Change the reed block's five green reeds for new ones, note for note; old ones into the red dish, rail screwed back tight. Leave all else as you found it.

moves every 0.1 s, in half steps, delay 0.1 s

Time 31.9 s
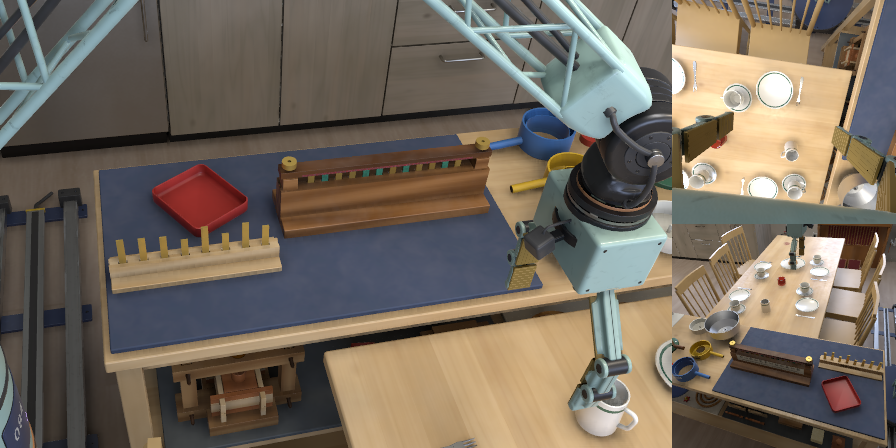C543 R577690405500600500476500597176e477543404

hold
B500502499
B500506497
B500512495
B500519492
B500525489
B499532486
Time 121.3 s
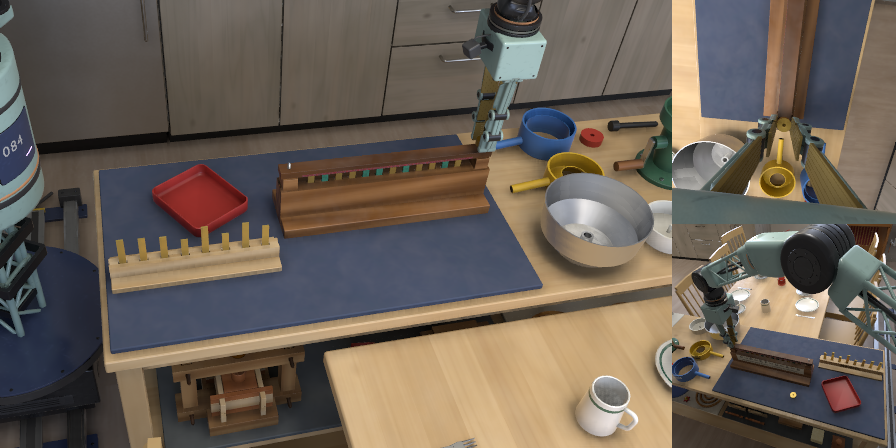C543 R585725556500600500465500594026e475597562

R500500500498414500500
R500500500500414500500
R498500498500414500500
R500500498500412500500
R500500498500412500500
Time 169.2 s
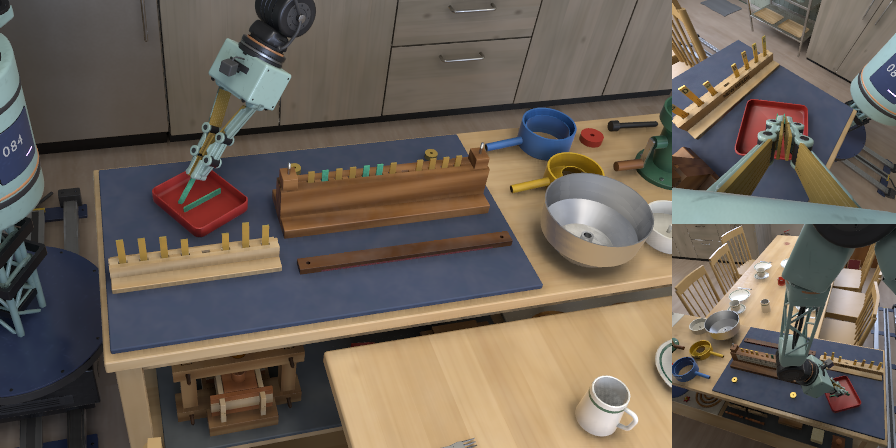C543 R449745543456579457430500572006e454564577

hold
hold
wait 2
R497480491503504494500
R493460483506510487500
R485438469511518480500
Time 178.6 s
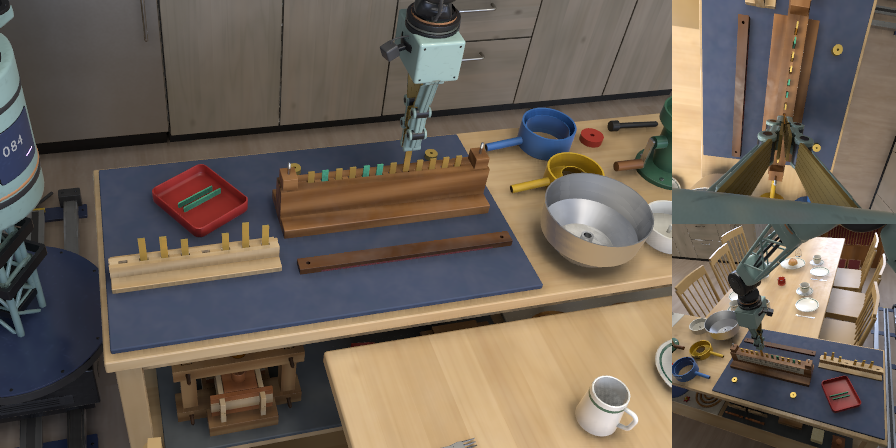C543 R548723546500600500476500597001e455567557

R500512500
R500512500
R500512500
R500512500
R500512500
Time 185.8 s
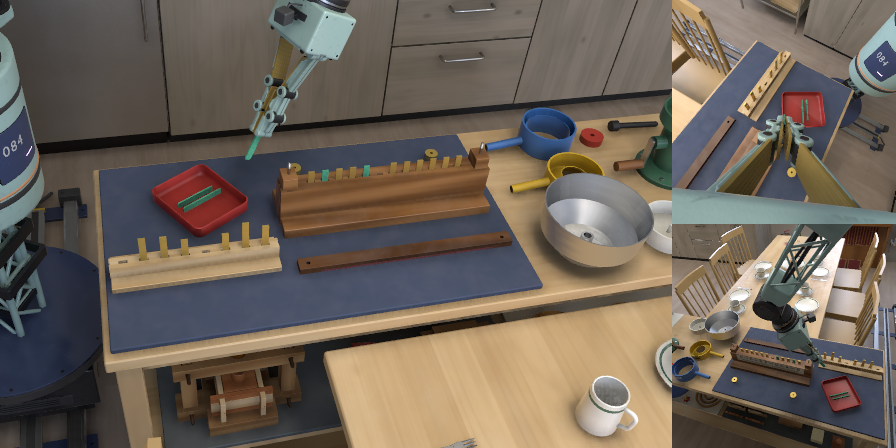C543 R476716538461587469438500579001e438548567

R422574496492490511500
R430580495492490511500
R438576496492490511500
R454562497493492509500
R470544499495494505500
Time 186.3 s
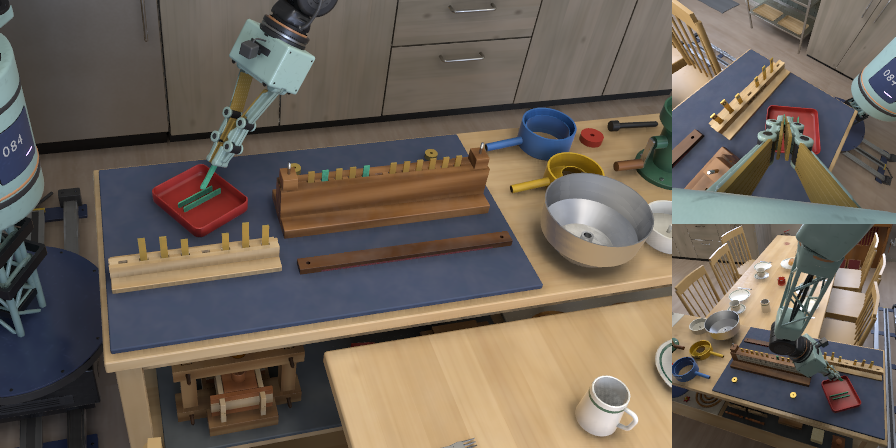C543 R458735537456580459432500573001e450559572

R486522500
hold
hold
hold
R500514500
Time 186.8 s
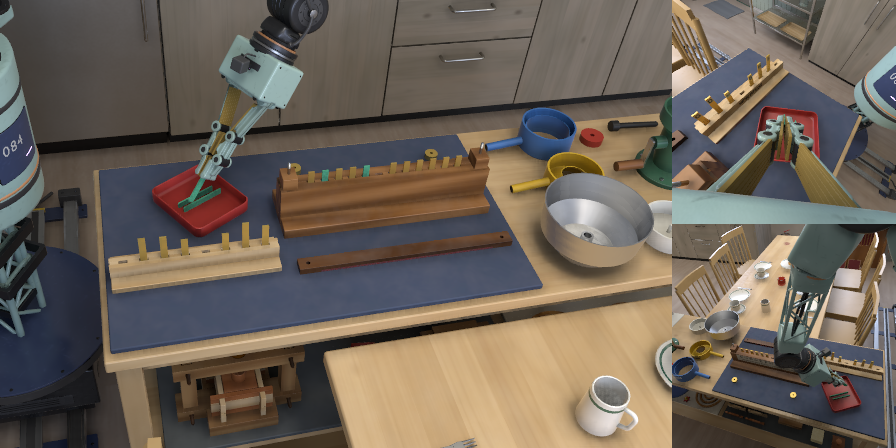C543 R455739536456579457430500572001e451561572

R500528502
R502536502
R500530502
R500518500
hold
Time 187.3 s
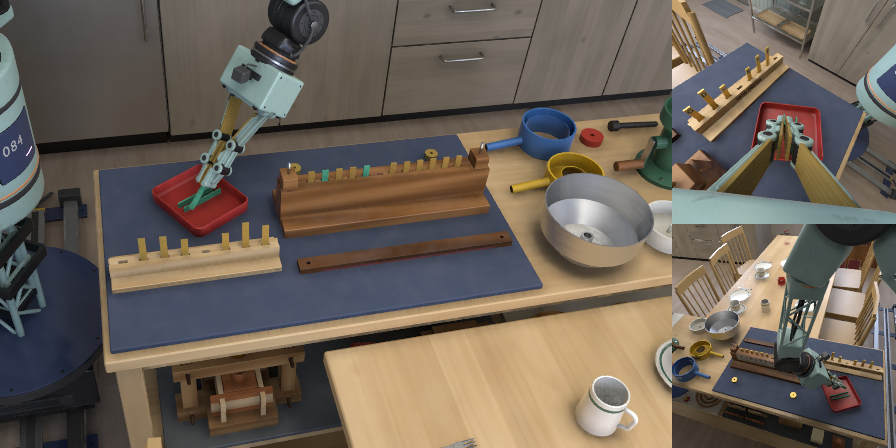C543 R455745537455578457430500572001e456567573

hold
R500498500500500500512
hold
R500500500
hold
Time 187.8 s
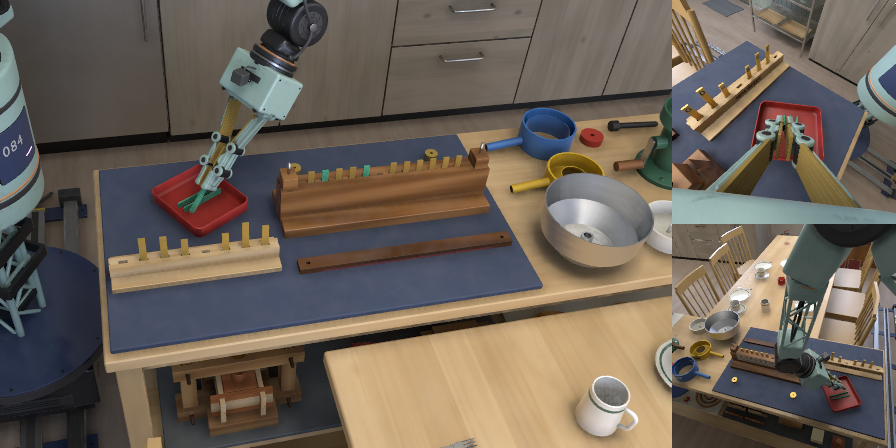C543 R455745537456579457430500572018e456566573

hold
hold
R499484494503504494500
R498464490506510489500
R491442478511514481500
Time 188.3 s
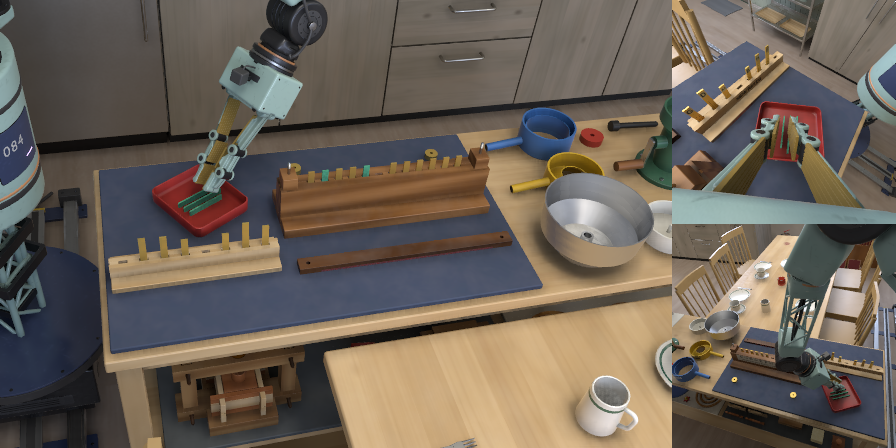C543 R455742536457581459432501574018e452562570

R488436472514518478500
R486434459514520476500
R483442453514522476500
R482456449514522478500
R480470444513520480500
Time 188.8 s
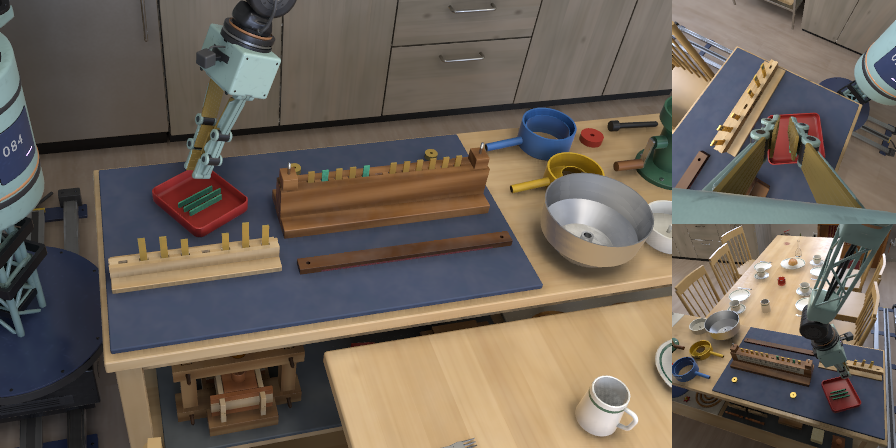C543 R451727526470592476447505584018e429541554

R481482440513520480500
R478490432514522478500
R473496425512520476500
R472504423512520478500
R472506423511518480500
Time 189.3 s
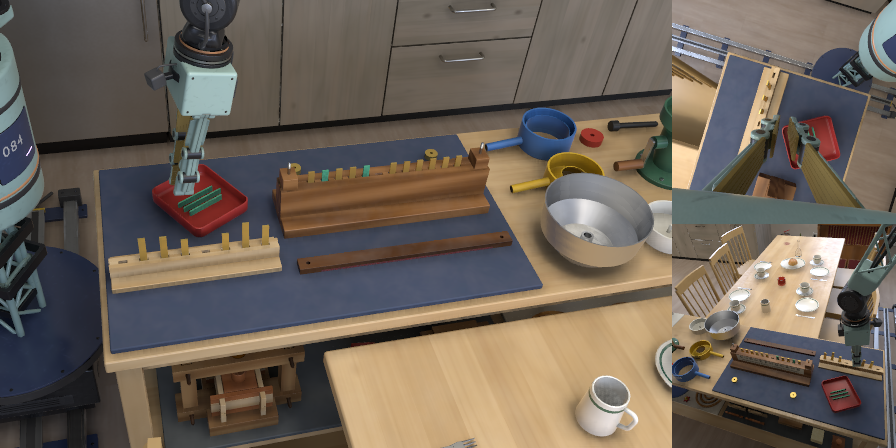C543 R445725508487599492464502593018e413534534

R474508421511518480500
R476506431507516481500
R482504449504512486500
R490502472501506492500
hold
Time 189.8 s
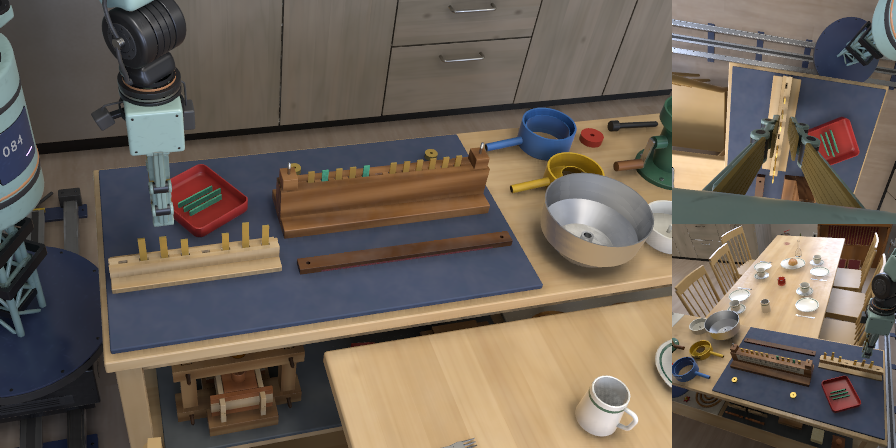C543 R440727493500600501475499597018e402533519

hold
hold
hold
hold
hold
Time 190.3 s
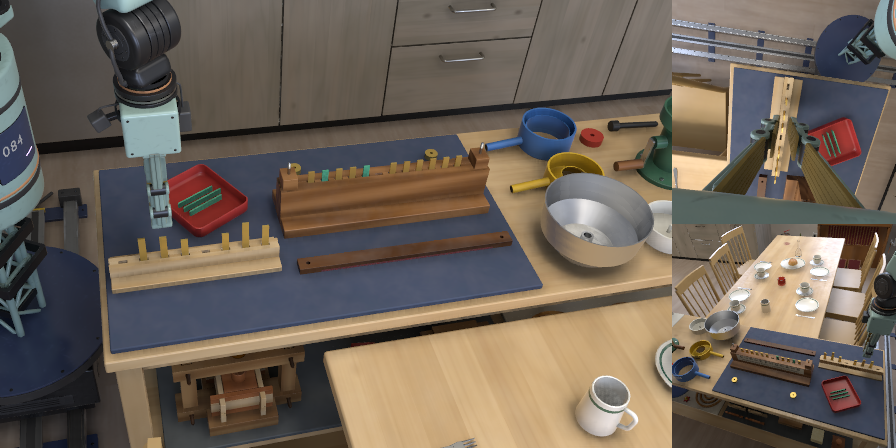C543 R440727493500600500475500597018e403533519

hold
hold
R500520500
R500542500
R500560500
R500560502
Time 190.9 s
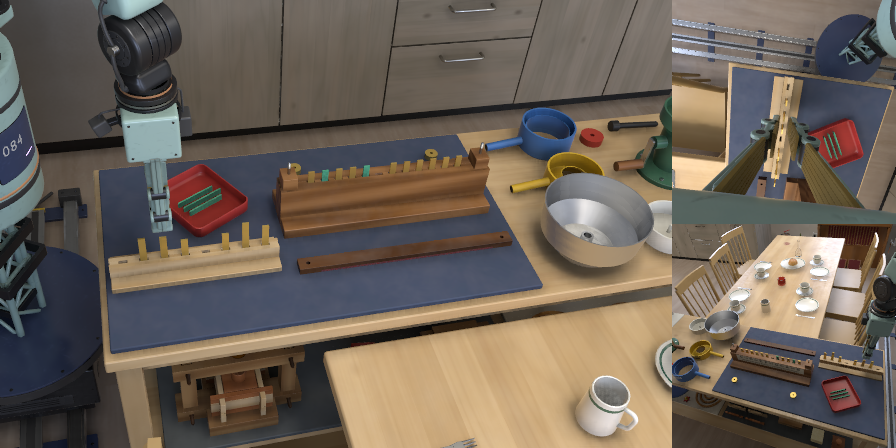C543 R440732493500600500475500597018e408538515

R500552502
R500542500
R500522500
R500508500
hold
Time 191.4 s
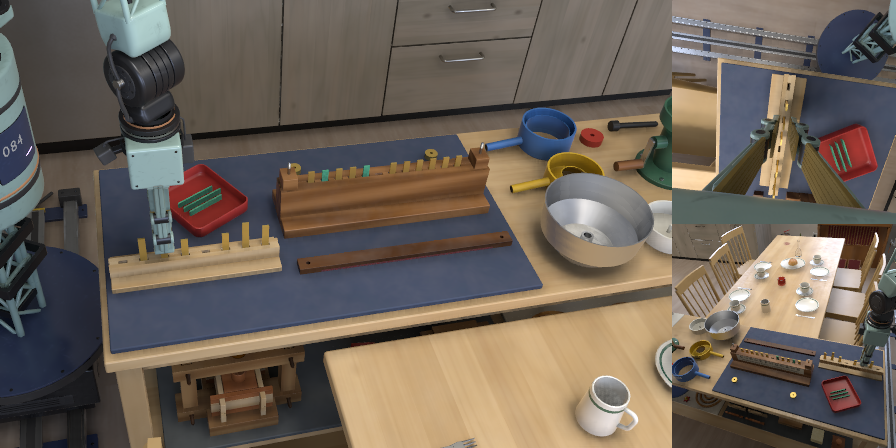C543 R440743493500600500475500597018e415544511

R500498500500500500482
R500500500
hold
hold
hold
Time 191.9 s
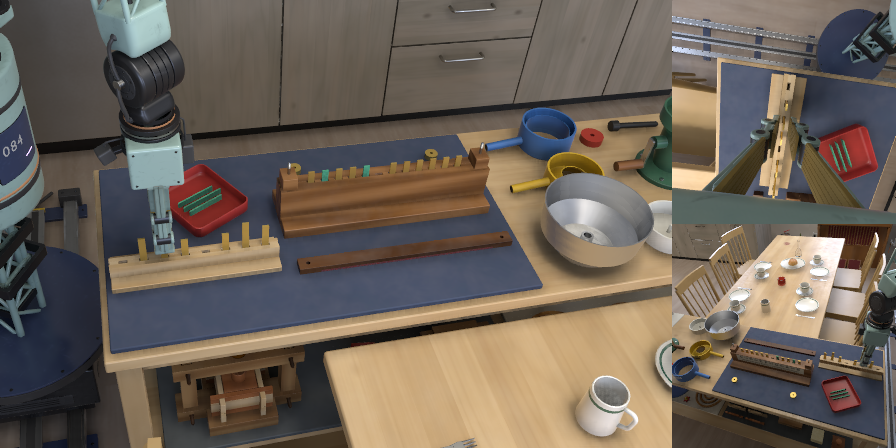C543 R440743493500600500475500597016e415544511

hold
hold
hold
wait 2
R500478500
R500454500
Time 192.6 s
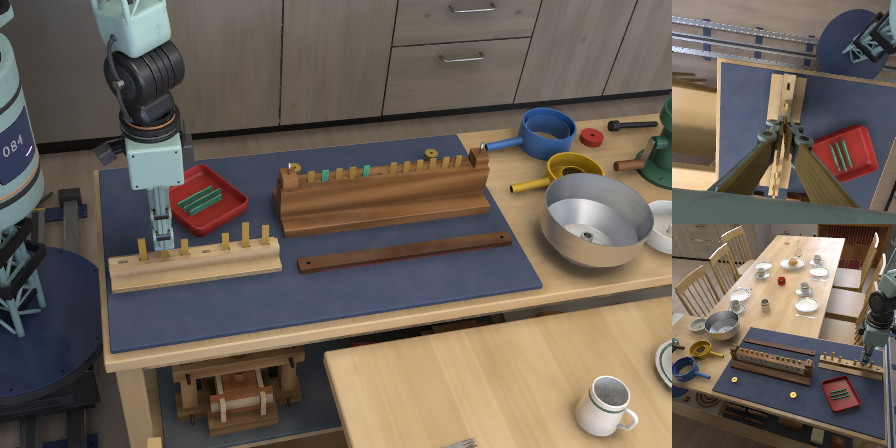C543 R440742493500600500475500597001e414543511

R500426500
R500414500
R502400502
R506392503
R524398512
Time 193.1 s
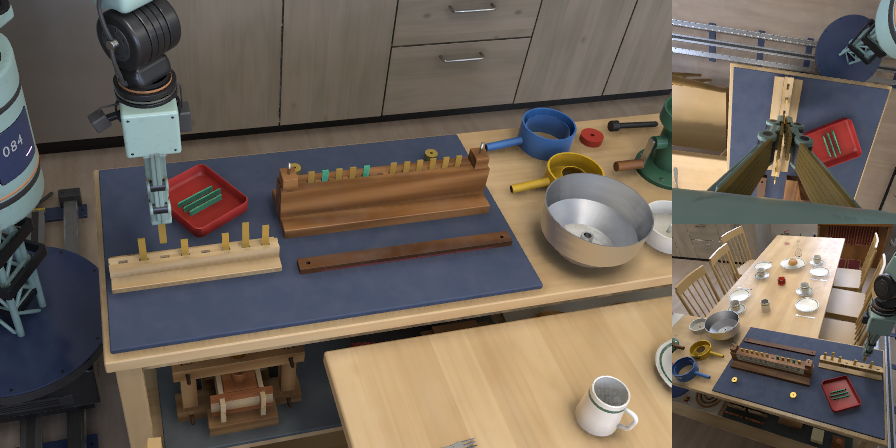C543 R440721493501600500475501597001e397528524

R547414524
R575444540
R594472549
R607492555
R609500556
